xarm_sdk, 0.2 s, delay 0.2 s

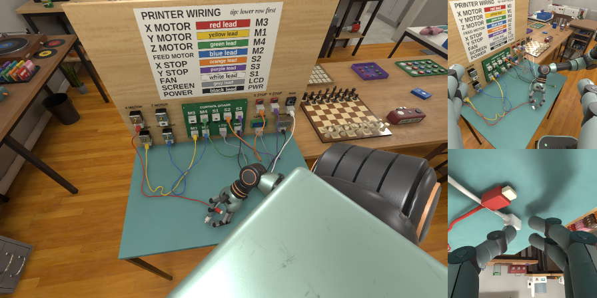R 317 -193 31, 16 63 -76, -97 23 -2, 13, tips 0 -16 146, 12 15 147, -12 15 147. L 431 128 554, 0 -96 -29, -100 0 0, 126, tips 0 75 145, 12 -74 147, -12 -74 147. Base. Camera 108 -51 746, 45 -42 -78, -68 -73 0
right.set_servo_cartesian([317.0, -192.7, 31.0, -178.5, 40.3, -102.4])
right.set_gripper_position(91)
right.move_thumb(0.0, -15.7, 145.8)
right.move_index(11.5, 14.8, 146.7)
right.move_middle(-11.5, 14.8, 146.8)
left.set_servo_cartesian([430.6, 127.8, 553.7, 179.3, -73.1, -89.4])
left.set_gripper_position(850)
left.move_thumb(0.0, 75.1, 145.5)
left.move_index(11.5, -74.1, 146.5)
left.move_middle(-11.5, -74.1, 146.5)
base.move(0.0, 0.0, 0.0)

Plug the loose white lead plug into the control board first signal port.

right.set_servo_cartesian([316.8, -191.6, 28.0, -178.6, 40.3, -102.4])
right.set_gripper_position(92)
right.move_thumb(0.0, -15.5, 146.1)
right.move_index(11.5, 15.1, 146.7)
right.move_middle(-11.5, 14.5, 146.9)
left.set_servo_cartesian([430.3, 127.6, 553.9, 179.4, -73.2, -89.4])
base.move(0.1, 0.1, 0.0)
